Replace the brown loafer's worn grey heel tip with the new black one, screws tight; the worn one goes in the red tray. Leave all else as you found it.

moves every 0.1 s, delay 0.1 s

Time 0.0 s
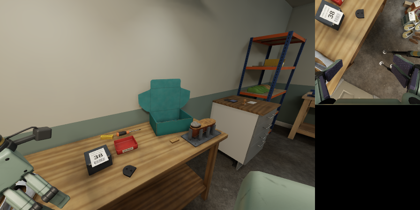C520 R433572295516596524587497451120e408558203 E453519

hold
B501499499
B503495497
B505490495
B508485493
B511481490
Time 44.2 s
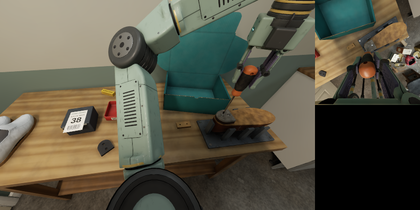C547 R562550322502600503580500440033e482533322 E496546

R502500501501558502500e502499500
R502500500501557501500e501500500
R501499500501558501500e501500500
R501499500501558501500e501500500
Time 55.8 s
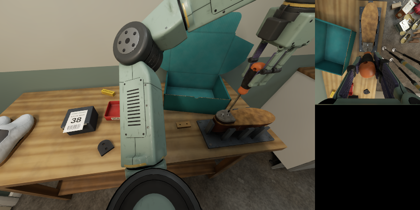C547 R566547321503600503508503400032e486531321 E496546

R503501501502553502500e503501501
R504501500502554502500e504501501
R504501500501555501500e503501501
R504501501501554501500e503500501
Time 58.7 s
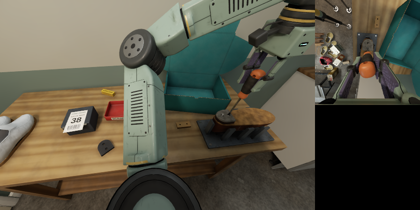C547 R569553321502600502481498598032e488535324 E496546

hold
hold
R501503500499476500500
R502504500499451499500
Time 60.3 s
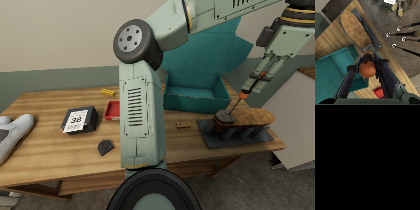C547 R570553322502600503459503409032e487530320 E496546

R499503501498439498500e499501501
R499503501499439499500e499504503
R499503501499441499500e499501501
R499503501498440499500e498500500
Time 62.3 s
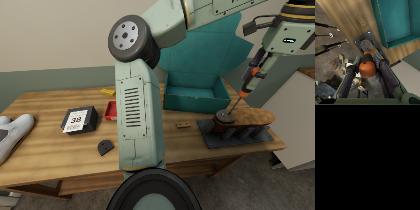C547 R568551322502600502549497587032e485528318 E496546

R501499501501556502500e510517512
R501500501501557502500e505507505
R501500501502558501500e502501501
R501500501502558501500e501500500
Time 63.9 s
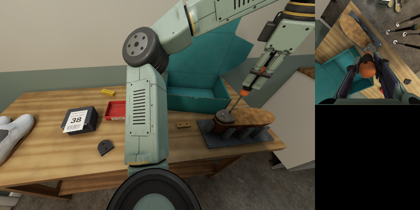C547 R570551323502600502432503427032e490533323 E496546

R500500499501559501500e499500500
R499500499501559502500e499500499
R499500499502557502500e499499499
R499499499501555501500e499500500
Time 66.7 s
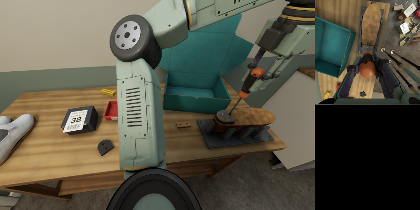C547 R570552322502600502534501406032e486527319 E496546

R499502501499441499500e498501500
R499502501499440498500e498501500
R499502500499440498500e498501500
R499502500499440498500e498501501
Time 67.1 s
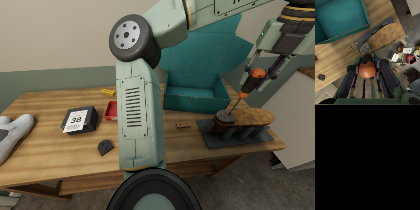C547 R569552322502600503594499465032e485527318 E496546

R499502500498440498500e498501501
R500502500498440498500e498501501
R500502499499441498500e499502501
R500502499499441498500e499502501
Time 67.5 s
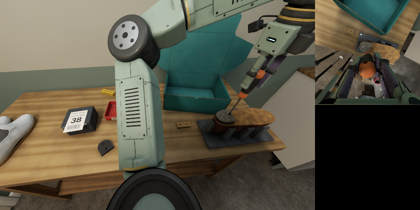C547 R569552322502600503587497550032e485527318 E496546

R500502499499445498500e499501501
R501502500499465499500
R501502500499487500500
hold
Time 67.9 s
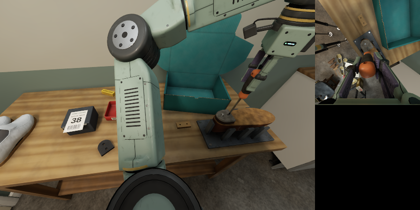C547 R569552322502600503540497591032e485527318 E496546

hold
R500498500500503500500
R499494500500509500500e503505504
R499494501500528500500e507513510
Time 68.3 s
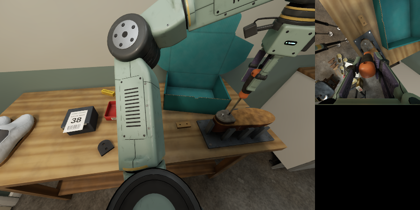C547 R569551322502600503545497589032e485528319 E496546

R500497501501547501500e511519514
R501500501501556502500e510515511
R501500501502557502500e505506505
R501499501502557501500e502501501
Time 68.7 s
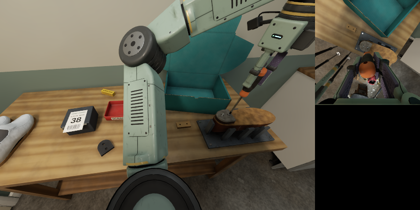C547 R569551322502600502590497543032e488533322 E496546

R501499501501557501500e501500500
R502500502501559502500e501500500
R502500501501558502500e501499499
R502500501502559501500e502500500
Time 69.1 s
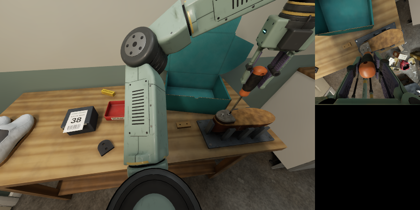C547 R569551323502600502592499461032e489533323 E496546

R502499500501559501500e501500500
R501500500501558501500e501499500
R501500500501557501500e501500500
R501500500502558501500e501500500
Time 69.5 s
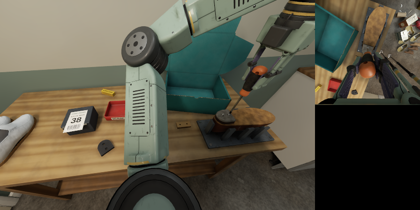C547 R570550323502600502532502405032e490533323 E496546

R501499500502559502500e502499500
R501500499501558502500e501499500
R501500499501558502500e501500500
R500500499501558501500e500500499
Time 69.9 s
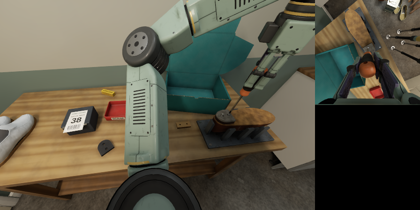C547 R570551323502600502449503414032e490533323 E496546

R500500499501558501500e499500499
R499499499501558502500e499500500
R499499499501558502500e500499500
R499500499501559502500e499500500
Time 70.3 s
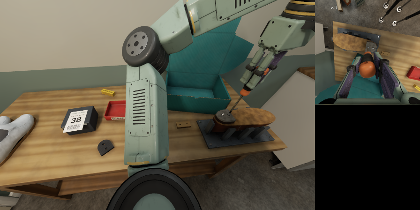C547 R570550322502600502401502483032e490533323 E496546

R499500499501554501500e498500500
R499500500501539501500e498500500
R499500500501522500500
R500500500500508500500
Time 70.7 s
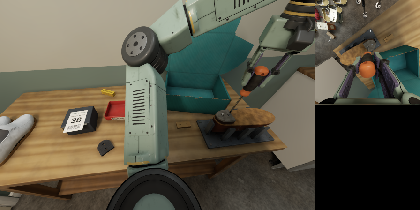C547 R570551322502600503412501548032e490533323 E496546

hold
hold
hold
R499500498
R498501497
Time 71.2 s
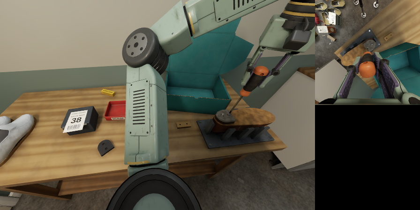C547 R570551322502600502414501552032e490534323 E496546

R498504498500498500500
R500507500500491500500
R501506501500472500500e492489492
R501502500499453499500e490483487
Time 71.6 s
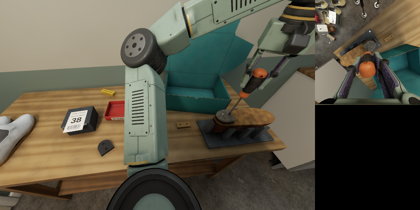C547 R569552321502600502410501543032e488532322 E496546

R501502501499442498500e493488491
R501502502499439499500e496491493
R501502502498439499500e498495496
R501502501499440499500e499499498
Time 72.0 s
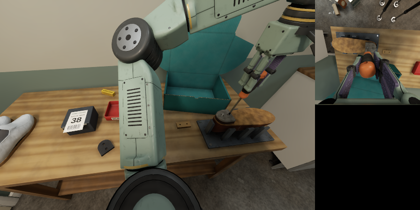C547 R570552321502600503404503473032e486528319 E496546

R500502502499441498500e499501500
R500502502499440498500e499501501
R500502502498441498500e499501501
R500502502498440499500e499501501
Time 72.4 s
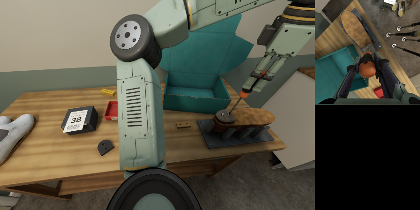C547 R570552322502600503470503405032e486527319 E496546

R499502502499441499500e499501501
R499502501499440498500e498502501
R499502501499440498500e498502500
R499502501499441498500e498501500
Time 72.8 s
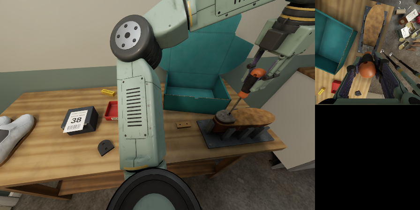C547 R570552322502600503544501410032e486528319 E496546

R499502501499440498500e498501501
R499502500499440498500e498501501
R499502500498440498500e498501501
R499502500498440498500e498501500
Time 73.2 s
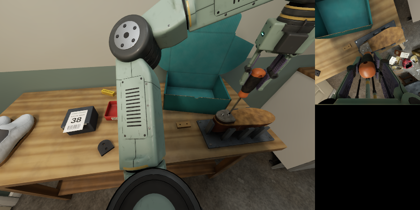C547 R569552322502600503597499476032e485527319 E496546

R499502500499440498500e498501500
R500502499499441498500e499501501
R500502499499440498500e499501501
R500502499498445498500e499501501
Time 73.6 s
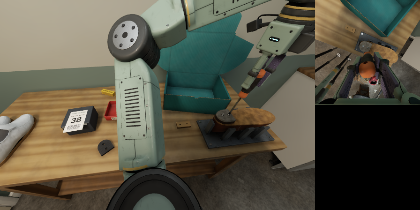C547 R569552322502600503581497559032e485527318 E496546

R500502500499465499500
R501503500499486500500e500502501
R501503500500497500500
hold
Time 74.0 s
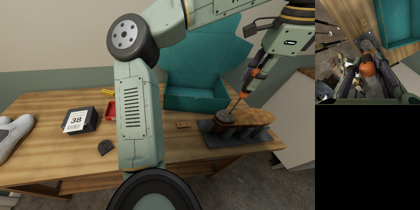C547 R569552322502600503540497592032e485527318 E496546

R500502501
R500498501500503500500
R499494501500509500500
R499494500500528500500
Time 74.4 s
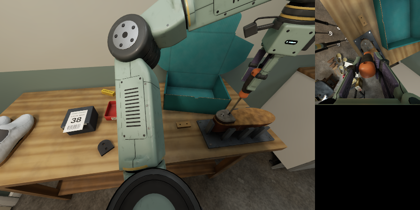C547 R569552322502600503541497591032e485527318 E496546

R500497500501547501500
R501500502502556502500e511516512
R501500502502558502500e507508506
R501499501501557502500e502501501
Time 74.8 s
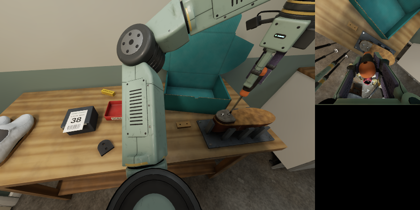C547 R569550322502600503585497553032e488532322 E496546

R501499501501559502500e501499500
R502500501501558501500e501500500
R502500501501557501500e501500500
R502500501502558501500e501500500
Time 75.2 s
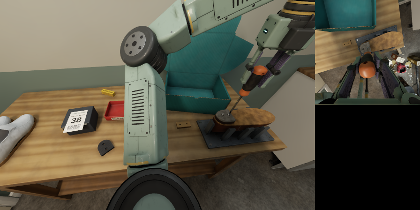C547 R569550323502600502596499471032e489533323 E496546

R502500501502558501500e501499500
R502500500501558501500e501500500
R501499500501559502500e502500500
R501500500501559502500e502500500
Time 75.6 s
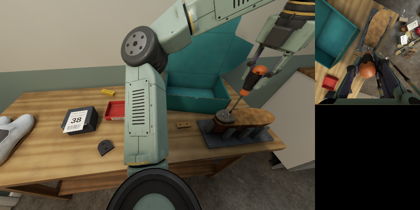C547 R570550323502600502531501405032e490533323 E496546

R501500499501558501500e501499500
R501500499501559501500e501500500
R500499499502557501500e501500500
R500500499502557502500e500499499
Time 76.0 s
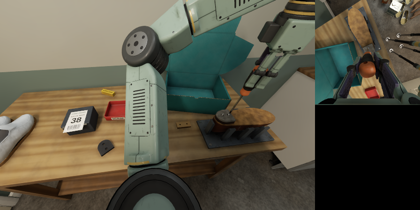C547 R570550323502600502457503410032e490533323 E496546

R500500499501557502500e500499499
R500500499501559502500e500500500
R499500499501558501500e499500500
R499500499501558501500e498500500
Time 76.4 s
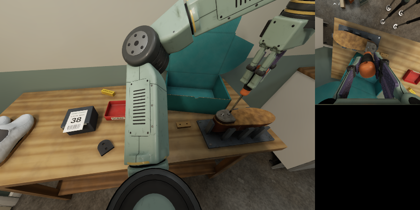C547 R570550322502600503401502483032e490533323 E496546

R498499500501554501500e499500500
R499499500501539501500e499500500
R500500500501521501500
R500500500501509501500
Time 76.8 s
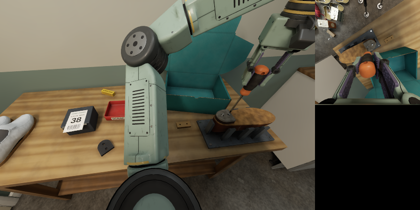C547 R570550322502600502411501545032e490533323 E496546

R500500500500503500500
hold
hold
R499500498
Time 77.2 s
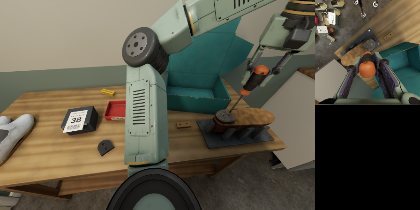C547 R570550322502600503415501552032e490534323 E496546

R498501496
R499505497500497500500e495498498
R500508499500491500500
R500506500499472500500
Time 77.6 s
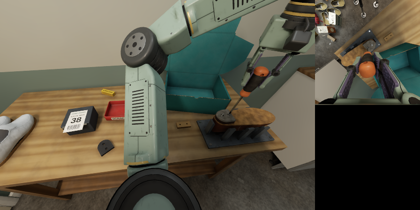C547 R569551321502600503414501551032e489533323 E496546

R501502501499452499500
R501502501498443499500e493485489
R501502502498441499500e498494495
R501502502499440499500e500500500
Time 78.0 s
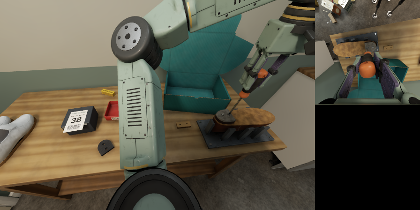C547 R570552321502600502400503494032e486528319 E496546

R501502502499440499500e500501501
R500502501499439499500e500501501
R500502501499441498500e499502501
R499502502499441498500e499502501
